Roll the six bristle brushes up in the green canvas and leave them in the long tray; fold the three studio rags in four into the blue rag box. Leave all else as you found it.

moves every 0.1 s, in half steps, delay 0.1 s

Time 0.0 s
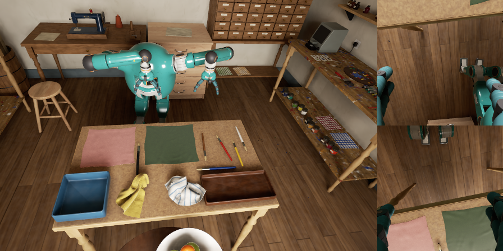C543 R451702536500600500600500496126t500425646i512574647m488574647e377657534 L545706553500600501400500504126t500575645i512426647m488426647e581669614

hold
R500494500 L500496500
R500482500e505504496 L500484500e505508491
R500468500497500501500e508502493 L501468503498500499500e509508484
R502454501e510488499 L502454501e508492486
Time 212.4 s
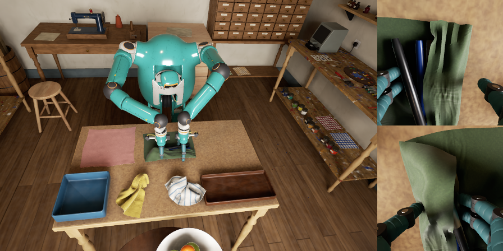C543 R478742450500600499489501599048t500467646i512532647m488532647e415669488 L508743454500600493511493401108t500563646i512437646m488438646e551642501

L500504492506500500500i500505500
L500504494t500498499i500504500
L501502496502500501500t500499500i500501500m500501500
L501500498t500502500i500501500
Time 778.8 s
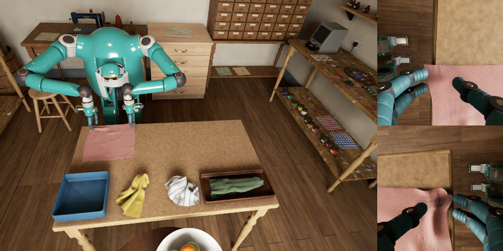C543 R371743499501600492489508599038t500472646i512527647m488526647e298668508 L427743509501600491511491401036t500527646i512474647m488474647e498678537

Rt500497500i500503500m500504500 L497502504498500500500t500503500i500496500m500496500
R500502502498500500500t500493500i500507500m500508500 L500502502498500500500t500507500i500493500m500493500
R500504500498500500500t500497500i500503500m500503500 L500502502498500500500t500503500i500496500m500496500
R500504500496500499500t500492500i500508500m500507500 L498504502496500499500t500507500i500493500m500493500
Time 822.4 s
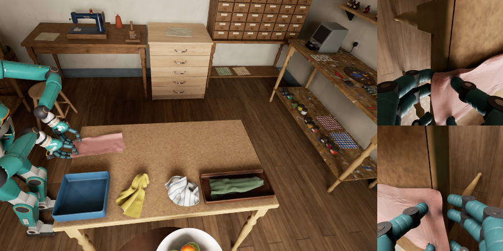C543 R357748447551584520416554490025t500476645i512518646m488517646e334680363 L353748470553584492585448510023t500523645i512483646m488483646e310687548

R504492501501500492500t500497501i500507501m500507501
R506496501500500498500t500496500m500506500 Lt500496500
R508498501499500504500t500496500i500505500m500505500
R510498501499500508500t500496500i500504500m500504500 Lt500495500
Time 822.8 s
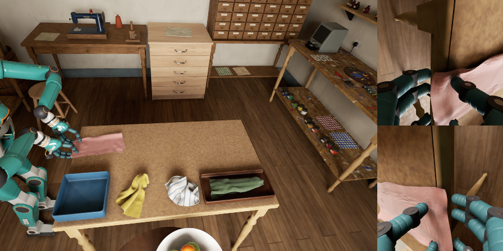C543 R357747447554582520418557490035t500473645i512525647m488525647e334680363 L353748470553584492585447510027t500523646i512480647m488480647e310687548

R510500503499500510500t500496500i500504500m500504500
R508500503499500510500i500504500m500504500 L500504500
R506500503499500508500t500496500i500504500m500504500
R508500501499500508500i500504500m500504500e506486503 Lt500495499
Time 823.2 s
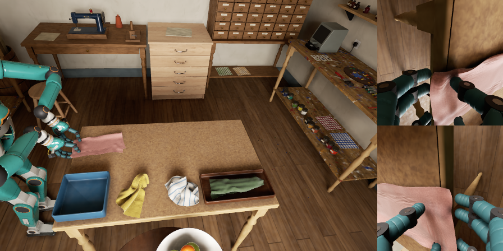C543 R359747448549585520415552490043t500470645i512529647m488529647e335679364 L353748470553584492584447510026t500522646i512480647m488480647e310687548

R508500501499500510500i500502500m500502500
R506502501498500512500
R504504501498500512500t500501500i500499500 Lt500495498
R502504500498500512500t500504500i500497500m500497500
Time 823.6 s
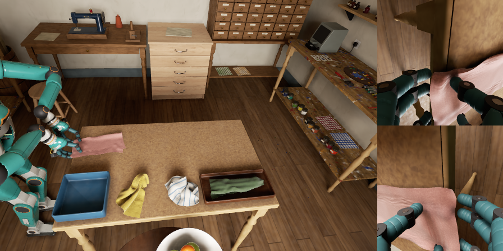C543 R360747448543588519411545490048t500467645i512532647m488532646e336676364 L353748470554584492584447510026t500522646i512480647m488480647e310687548

R502504500498500512500t500502500i500498500m500498500 Lt500494498
R502504500498500512500t500504500i500497500m500497500
R502506500498500512500t500501500m500498500
R498506500499500506500t500503500i500497500m500497500
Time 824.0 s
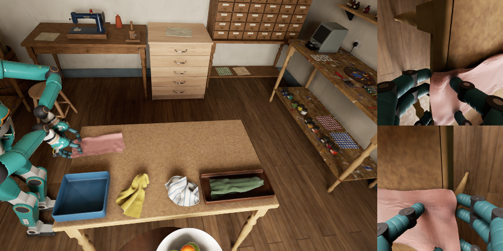C543 R360748448535592518408538489044t500469645i512530647m488530647e336675365 L353748470554584492584447510025t500522646i512480647m488480647e310687548

R494508499500500498500 L498506500500500500500t500496499i500501500m500501500
R492508499501500494500t500505499i500497499m500497499
R492508499501500494500t500499500i500498500m500497500 L498504500500500498500t500497500
R492506499501500494500t500506499i500496499m500496499
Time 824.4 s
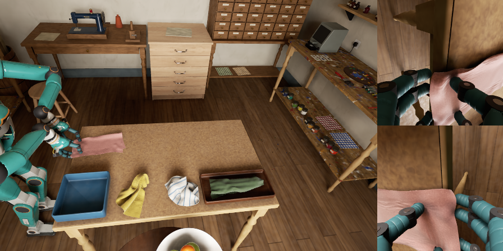C543 R360748448536591518408538490041t500469645i512527646m488527646e336676365 L353748470554584492584447510025t500522646i512480647m488480647e310687548

R490506499501500494500t500500501i500498500m500498500 L498504500
R492504497501500494500t500505499i500498500m500498500 L500504500500500498500t500496499
R492504497501500494500t500513497i500492499m500493499 Li500501500m500501500
R492504497501500492500t500506500i500498501m500498501 L498504500
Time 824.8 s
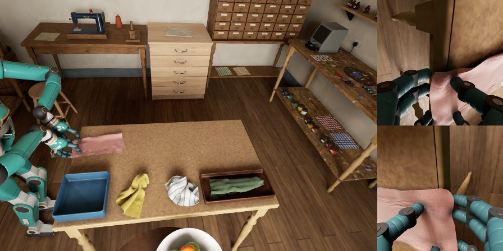C543 R359748448541589519410543490039t500468646i512524646m488524646e336677364 L352748470556582492583445510025t500523646i512481647m488481647e310688548

R492504499501500492500t500501500i500500501m500500501 L498504500500500498500t500495499
R492506499499500494500t500508498i500495499m500495499
R492504499499500494500t500518494i500488496m500487496 Lt500496499
R492504499501500492500t500523492i500483494m500483494e500502500 L498504502500500498500
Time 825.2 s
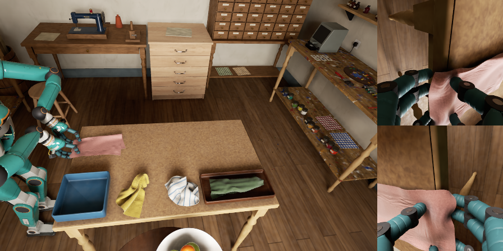C543 R358748448546586519413549490029t500474645i512520646m488520646e335679364 L352748470558581492582443510024t500522646i512481647m488481647e309688548

R492506497501500492500t500519493 Lt500496499
Rt500514496i500492498m500492498 Lt500495499
R494508497t500507499i500498500m500499501 Lt500494499
Rt500502501i500501502m500503503
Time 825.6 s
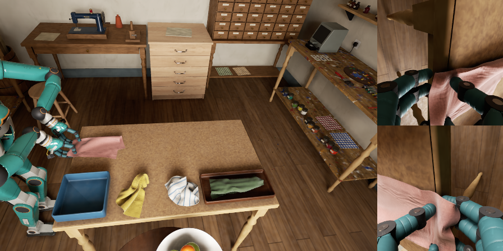C543 R357748448551584520416553491004t500486642i512508643m488506642e335679364 L352748470559581492581442510024t500522646i512482647m488482647e309689548

Rt500499501i500503502m500505503 Lt500494498
Rt500499501 Lt500493498
hold
Rt500499501i500502501m500502501 L500504500t500493498
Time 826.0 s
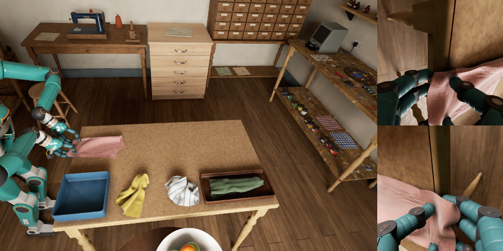C543 R357748448551584520416553491009t500484643i512510644m488510645e335679364 L352748470559580492581442510023t500521646i512482647m488482647e309689548

Rm500502501 Lt500492498
R502508498499500504500t500499501i500502501m500502501
R504506499499500508500t500498502i500504501m500504501
R506506499499500510500i500505501m500505501
R508504501499500510500 Lt500493498
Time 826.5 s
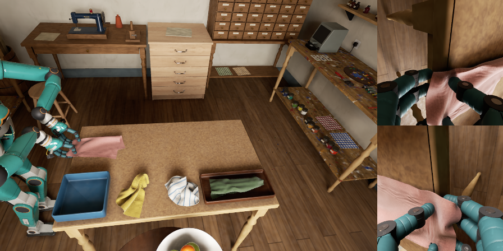C543 R357748448548585520414551490013t500484643i512513646m488514646e335678364 L352748470559580492581442510022t500520646i512482647m488482647e309689548

R508504499499500510500t500497503i500503501 Lt500493498
R508504499499500510500t500496503i500503501m500502501
R508504499497502508500t500495503m500502500
R508506499497502506500t500495502i500501500m500501500 Lt500493497
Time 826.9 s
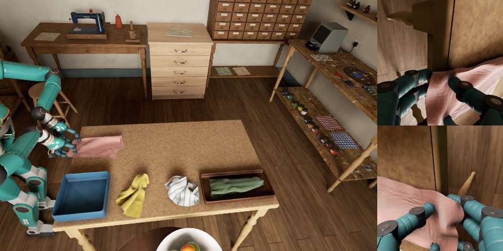C543 R357747448543588520412546490016t500484644i512517647m488517647e335677364 L352748470559580492581442510021t500520646i512481647m488482647e309689548

R508506499499500506500t500493502i500502500m500502500
R508506499499500506500t500494502i500500499m500501500 Lt500493498
R508506499499500506500t500491502i500503500m500503500
R506506501499500506500t500493502i500501500m500501500
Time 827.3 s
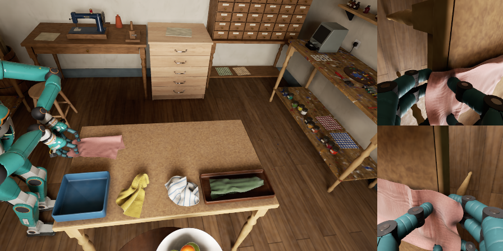C543 R358747448540590519410542490021t500481645i512519647m488518647e336676364 L352748470559580492581442510020t500519645i512481647m488482647e309689548

R508506501499500506500t500490501i500503500m500503500
R508504501499500506500t500494501i500501500m500501500
R506504501499500506500t500492500i500503500m500503500
R506504501499500506500t500495500m500502500
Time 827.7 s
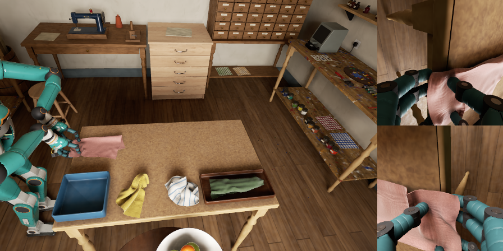C543 R359747448536591519408538490030t500474646i512521646m488521647e336675364 L352748470559580492581442510020t500519645i512481647m488482647e309689548

R506504501497500506500t500495500i500504500m500503500
R506502501497500506500m500503500 Lt500495499
R504502501499500506500t500497500i500503500m500503500
R506502499499500506500t500497500i500503500m500503500
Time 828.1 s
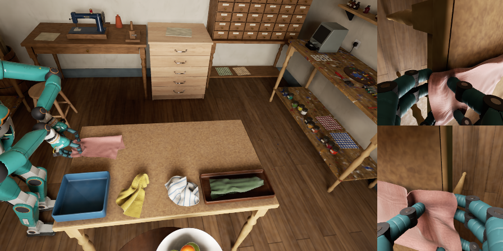C543 R360748448533593517407535489038t500470646i512524646m488524647e337674365 L352748470559580492581442510020t500518645i512481647m488482647e309689548

R506504499499500506500m500503500
R506504501499500506500i500503500m500503500
R504502501499500506500t500498500 Lt500496498
R506504501499500506500
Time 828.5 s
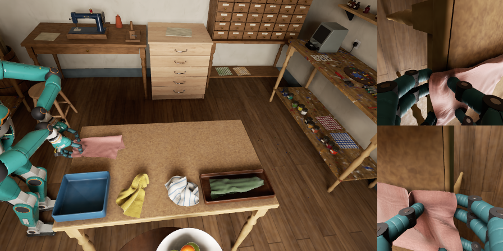C543 R361748448529594517406531489041t500469645i512527647m488527647e337674365 L352748470559580492581442510020t500518645i512481647m488482647e309689548

Rt500498500
R504504501 Lt500496499
Rt500498501
hold
Ri500501500m500501500 Lt500497499i500501500m500501500
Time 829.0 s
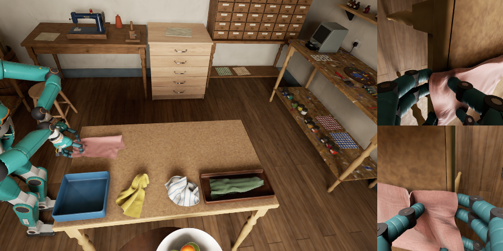C543 R362747448527595517405529489042t500470645i512528647m488528647e337673366 L352748470559580492581442510021t500519645i512481647m488482647e309689548

R500504498500500498500 L500504502i500502499m500502499
R498502498501500490500t500497501m500502500 L500500502501500504500t500492497i500506498m500506498
R496500498502500484500t500497501i500501500m500501500 L500498500501500506500t500486494i500511496m500511496
R496498499502502482500t500497501i500501500m500501500 L500496500499500508500t500480492i500515495m500514495
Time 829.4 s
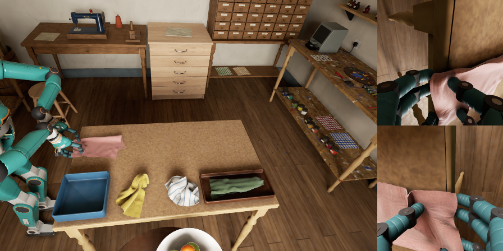C543 R361747448532593518407534489044t500468646i512529647m488529647e337674365 L352748470558581493582443509016t500518644i512485645m488485645e310688548

R494496499502502482500t500499500m500501500e498502500 L498494500t500482493m500512496
R494496501502500484500t500501500i500501500 L500494502499500506500i500509497m500509497
R496496499502500486500t500501499i500501500m500501500 L502494502499500506500t500490496i500507498m500508498
R496502499501500490500 L502494500499500506500
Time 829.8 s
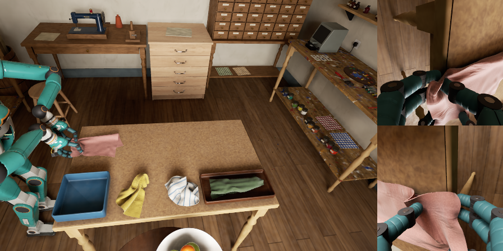C543 R361746448545587519412547490046t500467646i512530647m488530647e336675364 L352746470553584492584447510000t500506641i512493643m488493643e310686548

R496502499501500492500i500502500m500501500 L500496498499500504500i500508497m500508497
R496502499501500492500i500501500 L500496500499500504500t500490496i500508497m500508497
R496502498501500492500t500499500i500502500m500502500 L500496500499500506500t500489495i500509497m500509497
R496502498501500494500i500501500m500501500 L502496500t500488494i500510496m500510496
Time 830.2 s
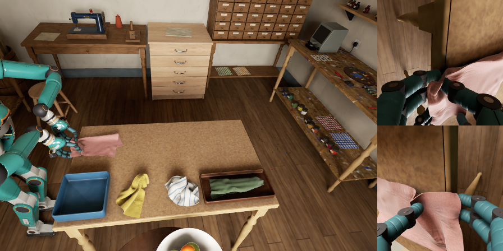C543 R360746448550585520415552491046t500468645i512531647m488531647e336676364 L352745470551586492586450510000t500506642i512493644m488493644e311685548

R496502498501500494500i500501500m500502500 L502496500499500504500t500488494m500511496
R498502500501500494500t500499500i500501500m500501500 L500496500499500506500t500487494i500511496
R498502500501500494500
Li500511495m500511495
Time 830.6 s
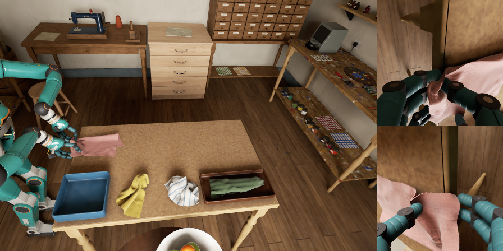C543 R360746447553582520418556491048t500467645i512532647m488532647e335678363 L352744470548587492588453510000t500506642i512494645m488494644e311684548

L500500500500500502500t500486493i500512495m500512495
hold
hold
L498502500i500513494m500513494
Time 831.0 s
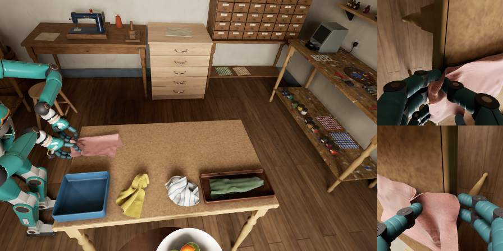C543 R360746447554582520418557491049t500467645i512532647m488532647e335678363 L352744470547588492588454510000t500505643i512494645m488494645e311684548

L498502500500500502500t500485492
L498500500
L498500500500500502500
L494500499500500502500
L490500499499500504500
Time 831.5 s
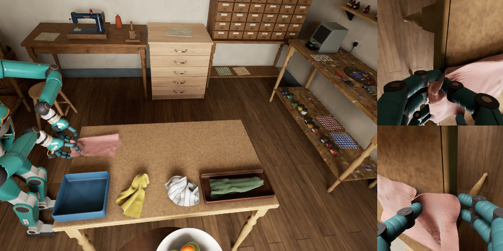C543 R360746447554582520418557491049t500467645i512532647m488532647e335678363 L352744470546588491589455510000t500505643i512494645m488494645e311683548

L490500499
L492500499499500504500
L490502499
L490500499499500504500
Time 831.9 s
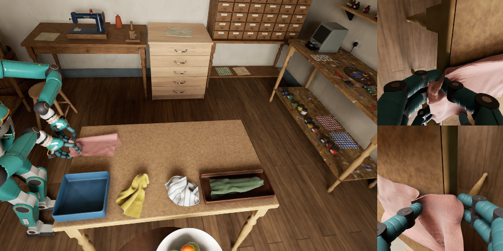C543 R360746447554582520418557491049t500467645i512532647m488532647e335678363 L350744470544589491590457510000t500505643i512494645m488494645e311684549

L490500499
L492500499499500504500
L490502499
L490500499499500504500e502494502
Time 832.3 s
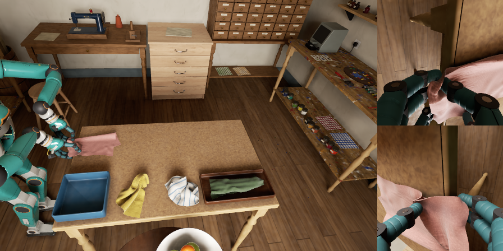C543 R359746447554582520418557491049t500467645i512532647m488532647e335678363 L347744469542590491591459510000t500505643i512494645m488494645e311684549

L490500499e502492502
L492500499499500504500
L492500499
L494500499500500502500
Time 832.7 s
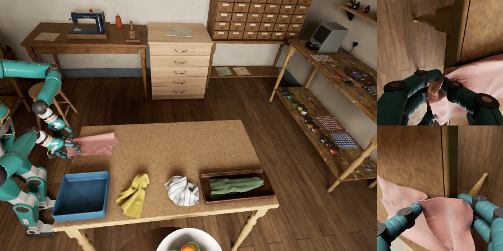C543 R360746447554582520418557491049t500467645i512532647m488532647e335678363 L345744469539591491592462510000t500505643i512494645m488494645e311683549

hold
hold
hold
R502500500500500502500
R506500501i500499500m500499500
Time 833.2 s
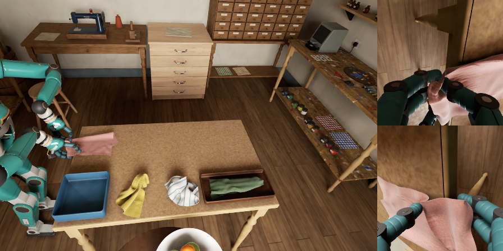C543 R359746447554582520418557491049t500467645i512532647m488532647e335678363 L345744469539592490592462510000t500505643i512494645m488494645e311683549

R508498503500500502500t500501500
R508500503
R508500503500500502500t500504499i500497499m500496499
R506498503t500508499i500494499m500494499
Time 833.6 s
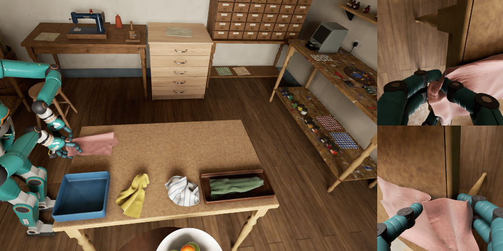C543 R361746448553582520417555491048t500467645i512532647m488532647e335678364 L345744469539592490592462510000t500505643i512494645m488494645e311683549

R504494502t500511498i500491498m500491498
R500492502t500506499i500494499m500495499
R500490502t500502500i500495500
R502490502t500500501i500495500m500496500
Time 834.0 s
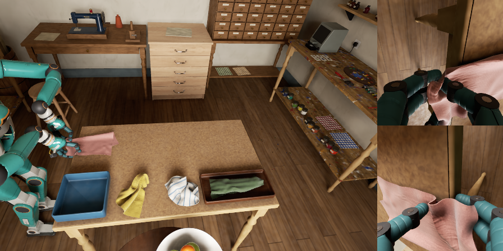C543 R361746448552583520417554491035t500476644i512528646m488527646e335677364 L345744469539592490592462510000t500505643i512494645m488494645e311683549

R502492500t500499501i500496500m500497500
R500490500t500498501i500497500m500499500
R500490502t500496501i500498500m500500501
R500492502t500499501i500499500
